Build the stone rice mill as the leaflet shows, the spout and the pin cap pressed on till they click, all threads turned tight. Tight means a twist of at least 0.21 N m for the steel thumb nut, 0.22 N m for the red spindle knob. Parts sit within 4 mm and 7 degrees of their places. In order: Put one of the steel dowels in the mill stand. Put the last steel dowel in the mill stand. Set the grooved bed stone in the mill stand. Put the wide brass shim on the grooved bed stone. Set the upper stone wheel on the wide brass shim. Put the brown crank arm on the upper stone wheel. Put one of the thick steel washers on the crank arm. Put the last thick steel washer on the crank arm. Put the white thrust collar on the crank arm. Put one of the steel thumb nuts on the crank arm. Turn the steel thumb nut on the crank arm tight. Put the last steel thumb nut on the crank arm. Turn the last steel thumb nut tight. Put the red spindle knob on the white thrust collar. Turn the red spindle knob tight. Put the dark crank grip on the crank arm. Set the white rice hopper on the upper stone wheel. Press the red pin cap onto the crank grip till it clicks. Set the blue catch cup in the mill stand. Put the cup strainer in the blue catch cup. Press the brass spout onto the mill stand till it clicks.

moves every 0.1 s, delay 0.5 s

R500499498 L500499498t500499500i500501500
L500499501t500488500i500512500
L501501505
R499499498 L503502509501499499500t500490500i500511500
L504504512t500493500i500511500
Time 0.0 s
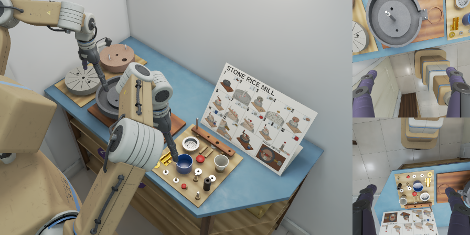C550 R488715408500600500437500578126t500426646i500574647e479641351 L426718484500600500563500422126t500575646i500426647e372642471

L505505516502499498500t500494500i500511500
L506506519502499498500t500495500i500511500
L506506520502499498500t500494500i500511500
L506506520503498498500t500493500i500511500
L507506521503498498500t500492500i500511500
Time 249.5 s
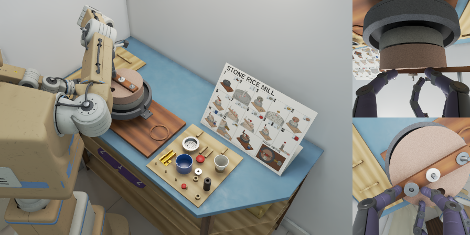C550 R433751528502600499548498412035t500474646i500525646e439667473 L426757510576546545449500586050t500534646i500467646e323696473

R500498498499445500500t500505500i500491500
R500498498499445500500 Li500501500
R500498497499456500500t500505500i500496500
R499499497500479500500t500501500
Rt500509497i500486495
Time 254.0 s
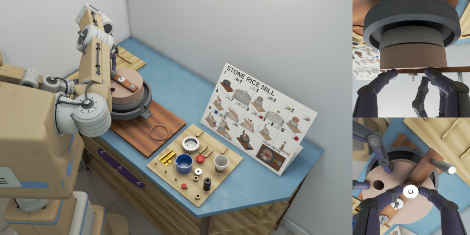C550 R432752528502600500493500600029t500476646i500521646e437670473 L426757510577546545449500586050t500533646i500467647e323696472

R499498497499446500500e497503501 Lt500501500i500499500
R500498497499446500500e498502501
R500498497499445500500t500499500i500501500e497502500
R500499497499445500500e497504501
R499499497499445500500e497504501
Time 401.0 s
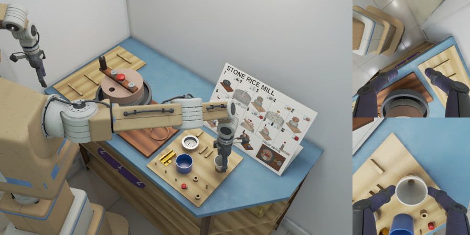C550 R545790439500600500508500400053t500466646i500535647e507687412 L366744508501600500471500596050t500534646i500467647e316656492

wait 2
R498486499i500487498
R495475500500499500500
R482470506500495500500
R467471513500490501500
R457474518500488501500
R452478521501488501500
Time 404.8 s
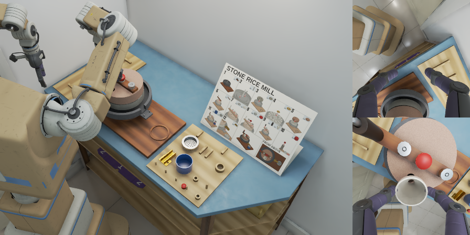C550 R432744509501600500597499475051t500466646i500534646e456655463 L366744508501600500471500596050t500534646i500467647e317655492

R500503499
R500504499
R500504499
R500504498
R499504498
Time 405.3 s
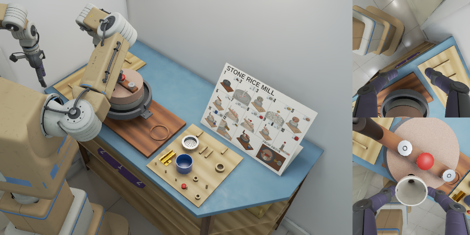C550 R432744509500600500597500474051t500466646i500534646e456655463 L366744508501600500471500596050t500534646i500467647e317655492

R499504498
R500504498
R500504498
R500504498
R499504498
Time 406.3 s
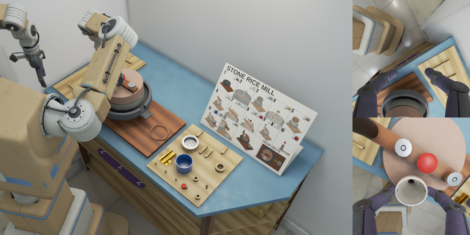C550 R432750509500600500597500474051t500466646i500534646e456659464 L366744508501600500471500596050t500534646i500467647e317655492

Rt500502500i500496500
Rt500499500i500501500
Rt500497500i500503500
Rt500495500i500505500
R499499498t500490500i500509500
Rt500493500
hold
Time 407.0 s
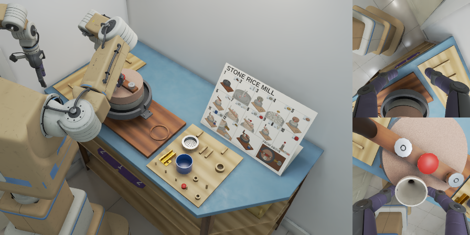C550 R432751509500600500597500474054t500465646i500535647e456659464 L366744508501600500471500596050t500534646i500467647e317655492

Ri500502500
hold
R500496498
R500487498
R500478497t500506500i500494500
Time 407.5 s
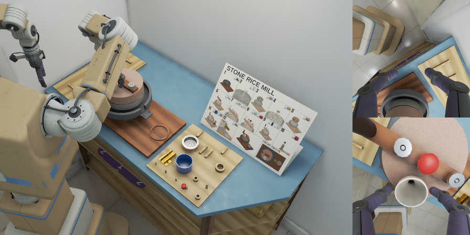C550 R432751509500600500597500474071t500456646i500544647e456660464 L366744508501600500471500596050t500534646i500467647e317655492

R506475487500505501500t500512500i500488500
R513478476500511503500t500512500i500488500
R522487464500514504500t500512500i500488500
R527497457499514504500t500501500i500498500
R530504454498515504500t500506499i500490498e547504470
R530509454498515504500t500505500i500495500e544507467
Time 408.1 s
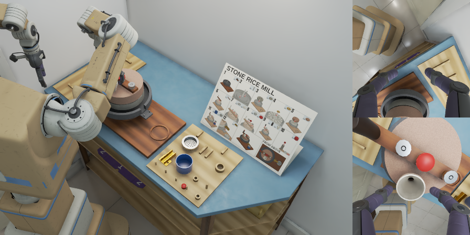C550 R434743506499600501595501470056t500464646i500536647e459655462 L365744508501600500471500596050t500534646i500467647e317655492

R529512455498514504500t500504500i500495500
R529514457498514503500t500503500i500495499
R530516457497514503500t500511497i500482495
R530518458497513503500t500504499i500494498
R530519460497513502500t500497501i500505502
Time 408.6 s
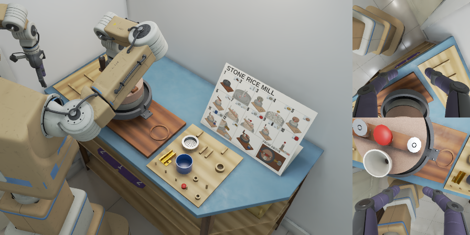C550 R447743487493600501585507448035t500474645i500526646e485655447 L366744508501600500471500596050t500534646i500467647e317656492

R531520461497513502500
R531520461497513502500
R531521462497513501500
R532522463497513501500
R532522464497512501500
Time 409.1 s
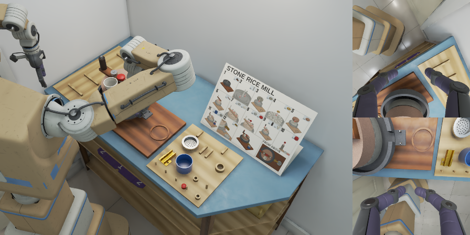C550 R464752465487599500569509428021t500479645i500517645e502664425 L366744508501600500471500596050t500534646i500467647e317656492

R533522464497512501500
R533522465497512500500
R534523465497512500500
R533523465497511500500
R532525466498511500500
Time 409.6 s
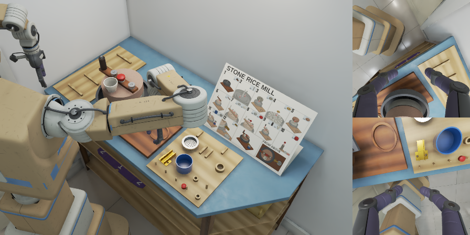C550 R483766444483598498548507413031t500476646i500524647e509674401 L366744508501600500471500596050t500534646i500467647e317656492

R530526469498511500500
R526528473498511500500
R520527480498510500500
R511522488499506500500
R504516495500503499500
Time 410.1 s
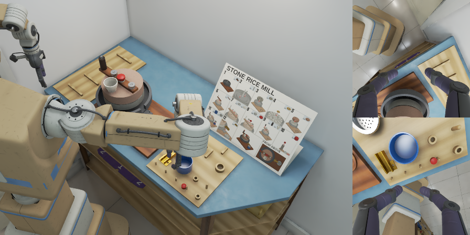C550 R501780426480598497528503404032t500476646i500524647e509679385 L366744508501600500471500596050t500534646i500467647e316656492

R500508498
hold
R498499500500500500500
hold
hold
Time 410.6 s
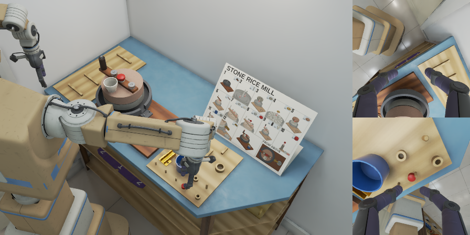C550 R509792418479598497516500401032t500476646i500524647e509681387 L366744508501600500471500596050t500534646i500467647e316656492

R498507499
R497517499
R497519500
R498514500e499508512
R499507499e499507504
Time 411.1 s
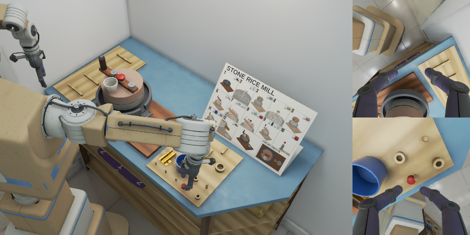C550 R509793419479598497516500401032t500476646i500524647e509681388 L366744508501600500471500596050t500534646i500467647e317656492

Re500504502
hold
R499498500
hold
Rt500505500i500495500
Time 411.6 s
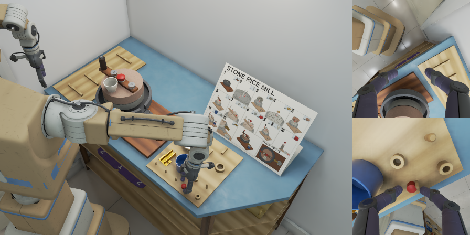C550 R508801418479598496516500401032t500476646i500524647e509684394 L366744508501600500471500596050t500534646i500467647e317656492

hold
Rt500505500i500495500
Rt500505500i500495500
Rt500504500i500495500
Rt500505500i500494500
Rt500504498i500493497
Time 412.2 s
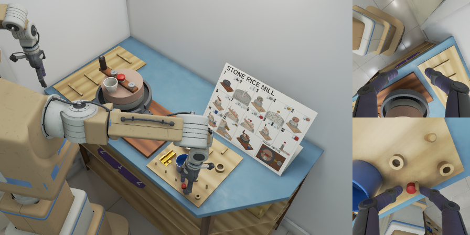C550 R508801419479598497516500401027t500478646i500522647e509684394 L366744508501600500471500596050t500534646i500467647e316656492

Rt500511495i500482492
Rt500519491i500471485
Rt500520490i500470484
Rt500521490i500470484
hold
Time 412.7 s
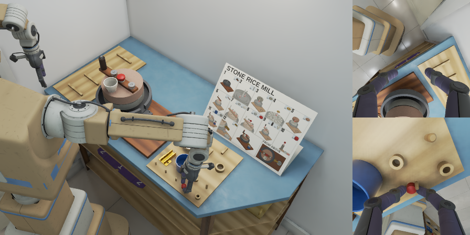C550 R508801419479598497516500401016t500484646i500516647e509684394 L366744508501600500471500596050t500534646i500467647e317656492

Rt500520491
hold
hold
hold
hold
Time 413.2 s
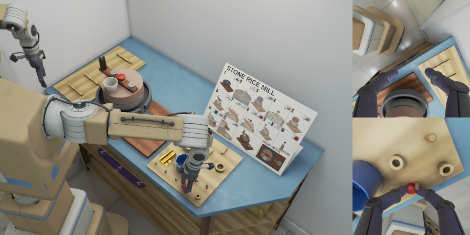C550 R508801419479598497516500401013t500485645i500515646e509684394 L366744508501600500471500596050t500534646i500467647e317656492

hold
R500499500
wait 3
R496484500500502500500
R493470504499505500500
R485462513497509500500
R477461523495512500500
R471463531494513500500
R468468535494513500500
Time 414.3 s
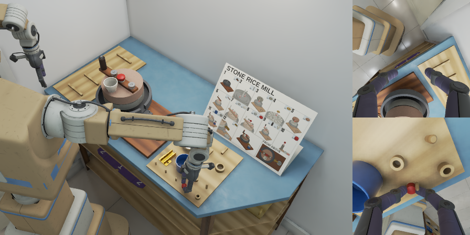C550 R508797419479598497514500401013t500485645i500515646e509683392 L366744508501600500471500596050t500534646i500467647e317656492

R467471537495513500500
R467473539496514500500
R468475539497514500500
R468475540498514499500
R469476541499513499500
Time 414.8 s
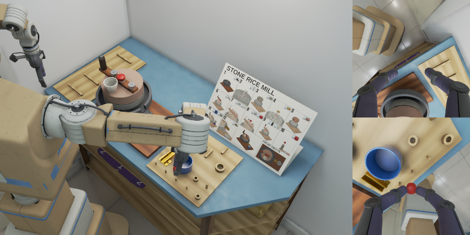C550 R495779433479598494493492401013t500485645i500515646e509680392 L366744508501600500471500596050t500534646i500467647e317656492

R471476542500514499500
R472476541500514499500
R472475542501514498500
R473475543502514498500e486486538
R474476542502514498500e483482537
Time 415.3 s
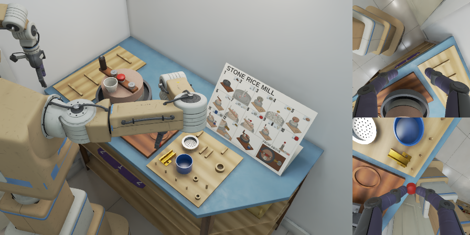C550 R479767455479598495469489406013t500485645i500515646e508677410 L366744508501600500471500596050t500534646i500467647e317656492

R475475544503514498500e480479536
R476475543503513498500e478483534
R477474543503513499500e475484533
R477475544503513499500
R478476544504513499500e470486531
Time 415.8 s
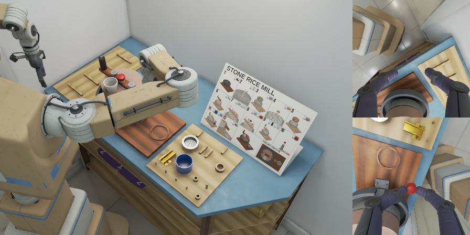C550 R466756476482598501448491415013t500485645i500515646e502671429 L366743508501600500471500596050t500534646i500467647e317655492

R478475544504512499500e466481529
R478475545504511499500
R479475544503511499500
R478476545503510500500
R479478544502509500500
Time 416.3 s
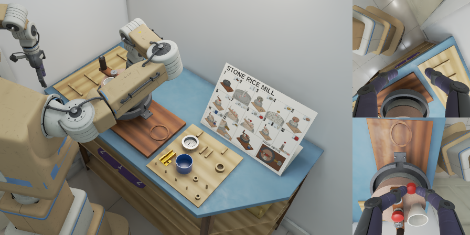C550 R454742502486598511427497432013t500485645i500515646e488662445 L366744508501600500471500596050t500534646i500467647e317655492

R482481538502508500500
R485483532502506500500
R489487523501504500500
R492490515
R495493507502501499500
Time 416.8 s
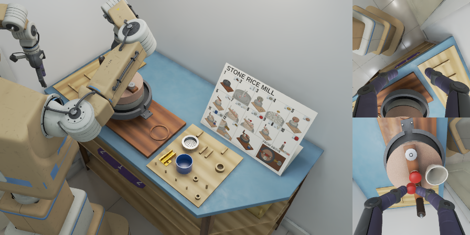C550 R443731526488598516416499446013t500485645i500515646e465656460 L366744508501600500471500596050t500534646i500467647e317656492

hold
hold
hold
hold
hold
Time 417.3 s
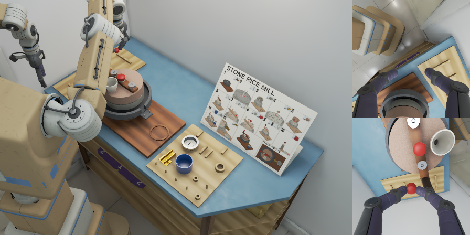C550 R438726536490598518413500450013t500485645i500515646e441659467 L365744508501600500471500596050t500534646i500467647e317655492

B499499505
R500499496 B495495519
B489491537
B486487550
L499498496501500500500 B486487551
B489490540
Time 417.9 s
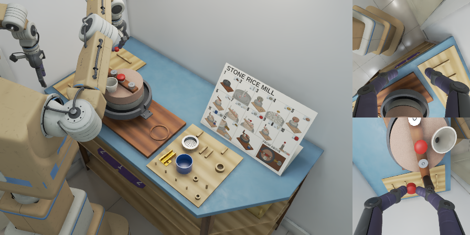C550 R438726537490598518414500450013t500485645i500515646e441658467 L365744508501600500470500596050t500534646i500467647e316655492

B493495523
hold
hold
hold
hold
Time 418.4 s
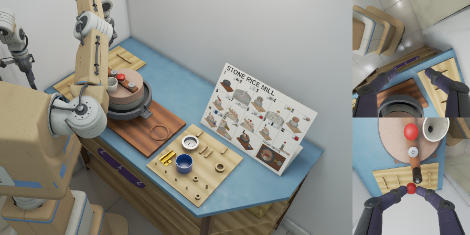C550 R422726538487598517422500437013t500485645i500515646e435658470 L354743499501600501456500590050t500534646i500467647e308655476

hold
L500498498
hold
hold
hold
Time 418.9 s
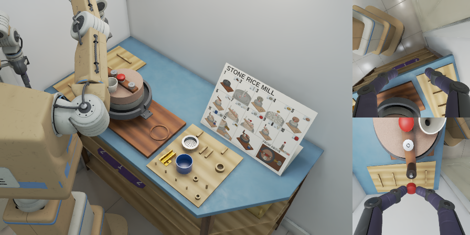C550 R420726539487598516423500436013t500485645i500515646e435658471 L353744499501600500455500589050t500534646i500467647e307655475

R501504495500496500500
R502510495500492500500
R502512495500490500500
R502511496500490500500
R501511496500493500500
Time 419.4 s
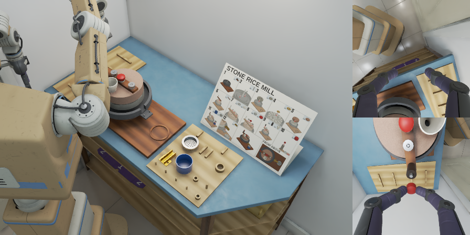C550 R420726539487598516423500436013t500485645i500515646e435658471 L353744499501600500455500589050t500534646i500467647e307655475

R500510496500496500500
R500506496
hold
hold
hold
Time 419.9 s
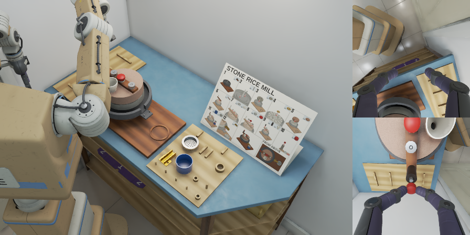C550 R421732539485598514434500425013t500485645i500515646e437661471 L353744499501600500455500589050t500534646i500467647e307655475

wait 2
R500500497
R500502497
R499504497
R499504497
R500504496
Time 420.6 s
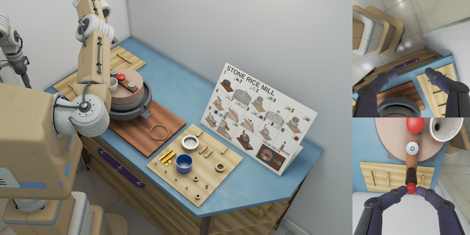C550 R421734539484598513435500424013t500485645i500515646e437662472 L353744499501600500455500589050t500534646i500467647e307655475

R500504496
R500504496
R500503496
hold
R501500496
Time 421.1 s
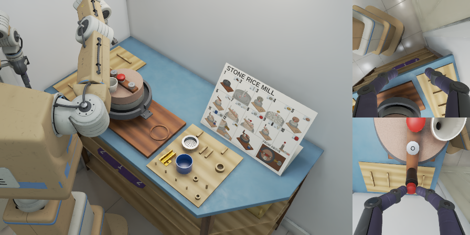C550 R421736539484598513435500424013t500485645i500515646e437663472 L353744499501600500455500589050t500534646i500467647e307655475

hold
hold
Rt500515494i500477489
Rt500505498i500492497
Rt500499500i500501500
Rt500497500i500503500
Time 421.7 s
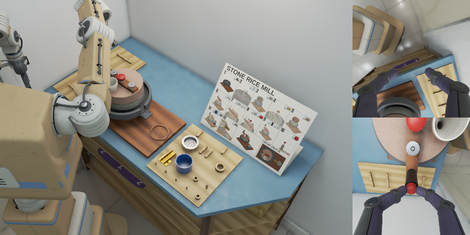C550 R421738539484598513435500424013t500485645i500515646e437664472 L353744499501600500455500589050t500534646i500467647e307655475

Rt500495500i500504500
Rt500493500i500506500
Rt500496500
Ri500503500
R499498496
R499494496
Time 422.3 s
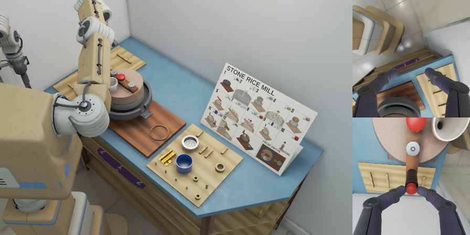C550 R421738539484598513435500424022t500480645i500519646e437664472 L353744499501600500455500589050t500534646i500467647e307655475

R500490496t500499501
R500489496
R499491496
R499494496
hold
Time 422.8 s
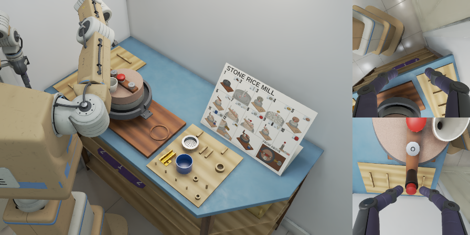C550 R421737539484598513435500424029t500477645i500523647e437664472 L353744499501600500455500589050t500534646i500467647e307655475

hold
Rt500507500i500494500
Rt500504499i500497499
Rt500510497i500487496
Rt500505500i500495500
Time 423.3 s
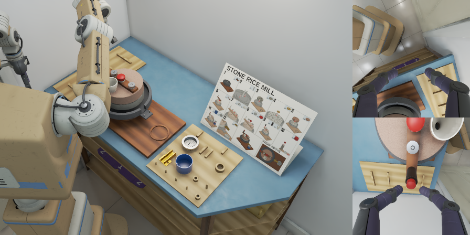C550 R421734539484598513435500424030t500476646i500523647e437662472 L353744499501600500455500589050t500534646i500467647e307655475

hold
Rt500502501i500499502
Rt500501500i500499500
Rt500510496i500487495
Rt500501500i500498500
Rt500506498i500491497
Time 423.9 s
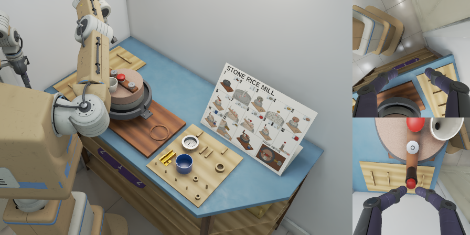C550 R421734539484598513435500424012t500485645i500514645e436662472 L353744499501600500455500589050t500534646i500467647e307655475

Rt500497502i500504502
R500501496i500504502
R500503496
R499505497
R498506498t500499500
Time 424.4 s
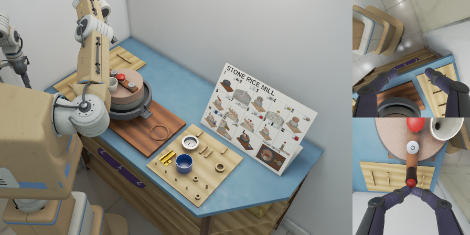C550 R421734539484598513435500424000t500491645i500508645e437662472 L353744499501600500455500589050t500534646i500467647e307655475

R498507498
R499508497
R500509497
R500511497t500499501
R500511496t500502499i500496499
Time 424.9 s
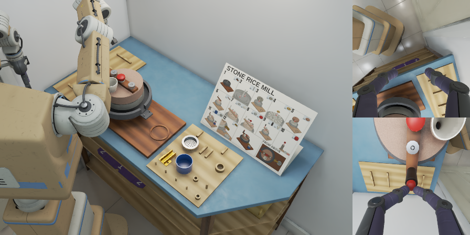C550 R420736539484598513435500424006t500489646i500511646e436664472 L353744499501600500455500589050t500534646i500467647e307655475

Rt500504499i500493498
R501509496
hold
R501508496t500504499
R501506496
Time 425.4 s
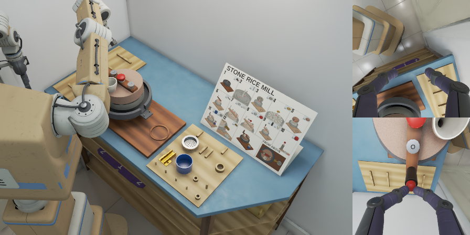C550 R420737540484598514435501424006t500488645i500511645e435665472 L353744499501600500455500589050t500534646i500467647e308656475

R501503496
R501501496
R501498496
R502495494
R502493493t500503499i500495498
R502494494t500501500i500499500
Rt500498500i500502500
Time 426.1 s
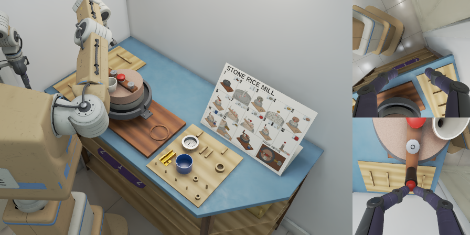C550 R420737540484598514435500424006t500489645i500511645e435665472 L353744499501600500455500589050t500534646i500467647e308656475

Rt500496500i500504500
hold
Rt500497501i500503501
R501498496t500493501i500507501
R505494492499501500500t500481501i500519501
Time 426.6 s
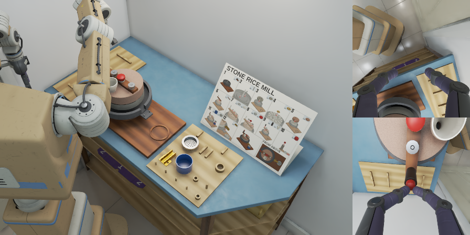C550 R421735539484598513435500424004t500489645i500510646e437663472 L353744499501600500455500589050t500534646i500467647e307655475

R512491487498503500500t500471500i500529500
R525497477496505499500t500472500i500529500
R536506467494506498500
R542511461494506498500e558495491
R541512461495505498500e553495487
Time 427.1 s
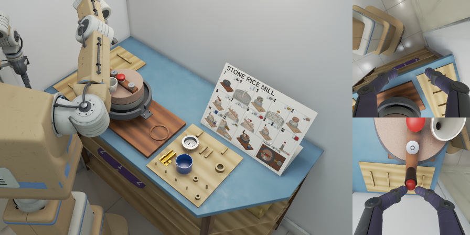C550 R421735539484598513435500424019t500481646i500517647e438662472 L353744499501600500455500589050t500534646i500467647e307655475

R540514460495505498500e547497484
R537514460495505498500
R535514461495505498500i500501500
R535514462495505498500
R536516461495505497500
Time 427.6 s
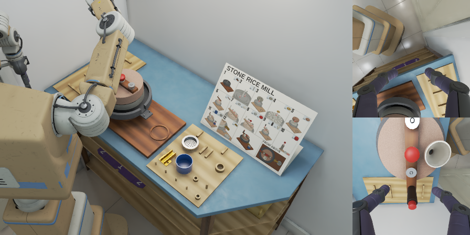C550 R440737524488599507427496432082t500450646i500549647e464657467 L353743499501600500455500589050t500534646i500467647e307655475

R535516460495505497500
R534516460496505497500
R532516460496505497500
R533517459496505497500
R532517459496505497500
